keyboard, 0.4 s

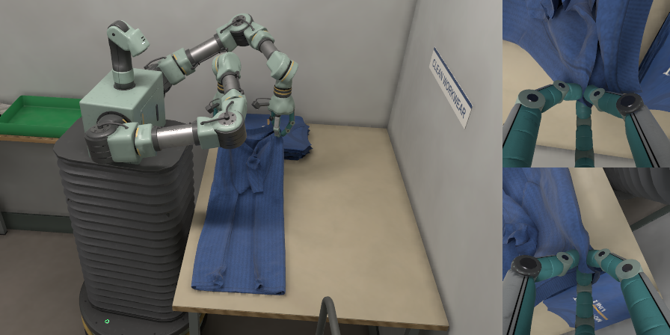R -56 901 1487, 0 100 -1, -41 0 91, 4, tips 0 -14 145, 7 1 147, -9 3 146. L 133 901 1474, 0 100 0, -66 0 75, 3, tips 0 4 146, 10 -7 144, -9 -9 147. Base. Camera 1936, 2 58 81, 100 -4 0

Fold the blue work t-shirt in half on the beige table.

R> r1 z22 L> r1 s1 z25
